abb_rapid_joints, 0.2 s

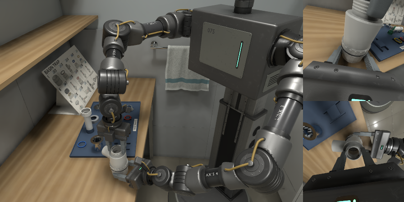R joints 93 3 -113 71 -69 11 121, 583 -69 128, 0 0 -100, -61 79 1, 46. L joints 54 18 -104 72 11 6 -119, 578 -58 21, 38 -87 -32, -92 -40 0, 65. Torso joints 811. Base. Camera 815 502 729, -48 -69 -54, -81 58 -2
T_ROB_R: MoveAbsJ [93.3,3.1,-113.0,70.7,-69.2,10.7,121.2], vmax, fine, tool0;
T_ROB_R: g_MoveTo 46.1;
T_ROB_L: MoveAbsJ [53.9,17.9,-103.9,71.6,11.4,6.2,-118.6], vmax, fine, tool0;
T_ROB_L: g_MoveTo 64.5;
Set_torso [811.3];
Set_base [0.0,0.0,0.0];

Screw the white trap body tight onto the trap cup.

T_ROB_R: MoveAbsJ [93.2,3.0,-113.0,70.7,-69.1,10.6,126.7], vmax, fine, tool0;
T_ROB_R: g_MoveTo 36.2;
T_ROB_L: MoveAbsJ [53.7,17.8,-103.9,71.4,11.5,6.3,-118.6], vmax, fine, tool0;
T_ROB_L: g_MoveTo 54.7;
Set_torso [812.4];
